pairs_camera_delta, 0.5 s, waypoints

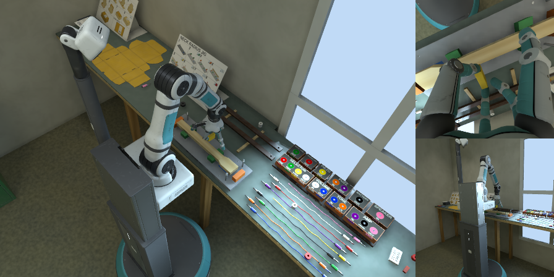R 13 -23 1687, -11 51 85, 54 -68 49, 36, tips 0 -27 146, 92 -30 144, 12 16 144, -17 25 146, -100 -33 140. Base. Camera 1446, 3 -62 -78

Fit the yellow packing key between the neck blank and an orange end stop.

position x=+82 y=+75 z=-56 rotation rx=-0.4 ry=-1.2 rz=-1.6 grip=-15 thumb thumb_x=+0 thumb_y=+8 thumb_z=-3 index index_x=-3 index_y=+1 index_z=+1 middle middle_x=+0 middle_y=+0 middle_z=+0 ring ring_x=+4 ring_y=-11 ring_z=-5 little little_x=+0 little_y=+0 little_z=+0 | base forward=+0 left=+0 turn_left=+0.0
